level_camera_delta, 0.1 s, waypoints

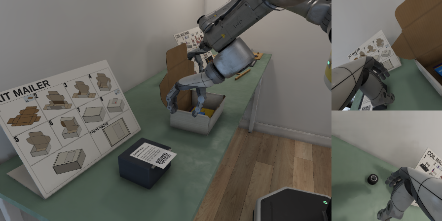R 145 397 1262, 0 100 0, -69 0 72, 77, tips 11 4 134, 24 98 136, 7 97 135, -11 98 131. L 61 348 703, -14 99 5, 94 15 -29, 48, tips 13 -18 134, 25 -83 135, 7 -83 135, -12 -84 131. Base. Camera 1282, 0 45 89, 100 0 0

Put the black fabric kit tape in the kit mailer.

R415531519500493501499t500500500i501500500m500500500r500500500 L500500500500500500500t500499500i500501500m500499500r500500500 B500500499
